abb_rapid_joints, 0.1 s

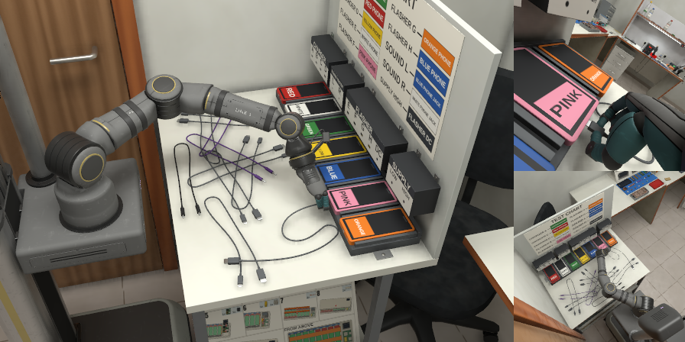R joints -41 80 -77 75 46 53 76, 614 -92 824, 25 0 -97, 0 -100 0, 1, tips 14 29 90, 16 47 91, 5 38 53. Torso joints 486. Base. Camera 253 -997 1760, 16 74 -65, 97 -22 -1
MoveAbsJ [-41.3,80.0,-77.3,75.0,46.3,53.0,76.2], vmax, fine, tool0;
g_MoveTo 0.9;
Set_thumb [14.1,29.2,89.7];
Set_index [15.5,47.5,90.8];
Set_middle [5.3,37.9,52.5];
Set_torso [486.0];
Set_base [0.0,0.0,0.0];

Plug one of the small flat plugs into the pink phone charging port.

MoveAbsJ [-40.9,80.3,-77.4,73.9,46.1,53.4,76.7], vmax, fine, tool0;
g_MoveTo 0.5;
Set_thumb [18.9,50.2,75.7];
Set_index [19.5,28.6,77.9];
Set_middle [5.3,37.9,52.4];
